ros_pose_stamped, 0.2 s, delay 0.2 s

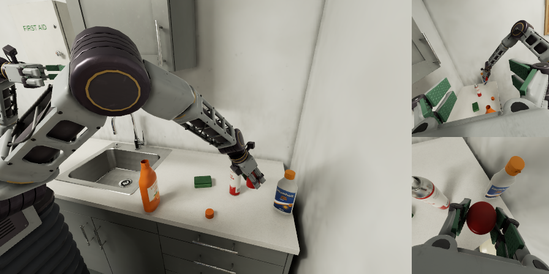R 493 -761 1118, 38 -38 -84, -71 -71 0, 51. L 358 -94 1514, 15 -99 -7, -99 -15 -1, 112. Camera -130 -743 1576, 87 25 -42, 27 -96 -1
right_pose: {position: {x: 0.4926, y: -0.7614, z: 1.1180}, orientation: {x: 0.887, y: -0.367, z: 0.259, w: 0.109}}
right_gripper: {position: 0.0509}
left_pose: {position: {x: 0.3579, y: -0.0941, z: 1.5143}, orientation: {x: 0.553, y: -0.480, z: 0.518, w: 0.443}}
left_gripper: {position: 0.1120}

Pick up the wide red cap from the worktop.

right_pose: {position: {x: 0.5615, y: -0.7199, z: 1.1594}, orientation: {x: 0.904, y: -0.324, z: 0.262, w: 0.096}}
right_gripper: {position: 0.0447}
left_pose: {position: {x: 0.3587, y: -0.0945, z: 1.5142}, orientation: {x: 0.553, y: -0.480, z: 0.518, w: 0.443}}
